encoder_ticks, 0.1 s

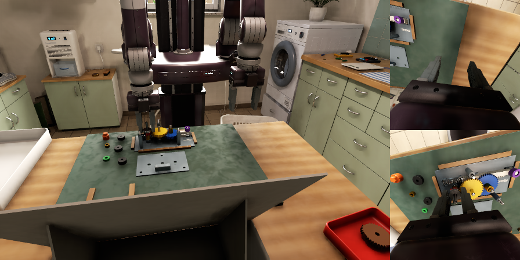R joints -3 15 39 114 1 12 1, 340 -176 73, 0 0 -100, -1 100 0, 29. L joints -9 13 26 113 0 29 9, 380 136 148, 0 0 -100, 0 100 0, 65. Torso joints 792. Base. Camera 1026 -135 444, -86 15 -49, 17 99 1
2019,2215,2496,3347,2060,2180,2059,29,1943,2197,2339,3329,2052,2375,2147,65,792,0,0,2048

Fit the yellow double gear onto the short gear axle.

2019,2215,2497,3348,2060,2178,2060,42,1943,2197,2339,3329,2052,2375,2147,65,792,0,0,2048
